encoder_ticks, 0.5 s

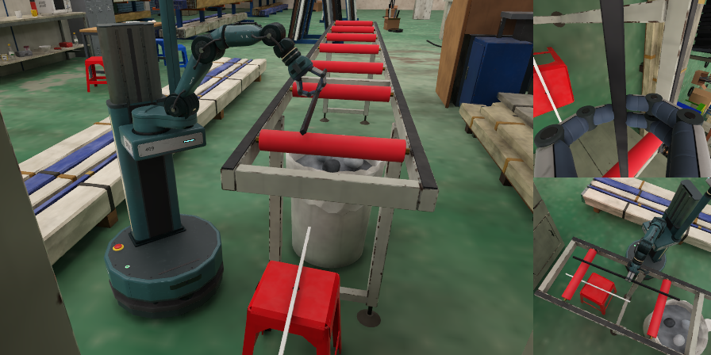R joints -41 3 23 63 0 52 -5, 554 409 1010, 52 42 -74, 52 53 67, 7, tips 0 -13 108, 10 8 109, -10 8 109. Torso joints 507. Camera 1475 -373 1320, -75 48 -45, 54 84 0
1578,2077,2308,2760,2052,2642,1990,7,0,-13,108,10,8,109,-10,8,109,507

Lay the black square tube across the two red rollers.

1574,2075,2340,2778,2048,2588,1996,0,0,5,93,10,-6,100,-10,-7,100,507
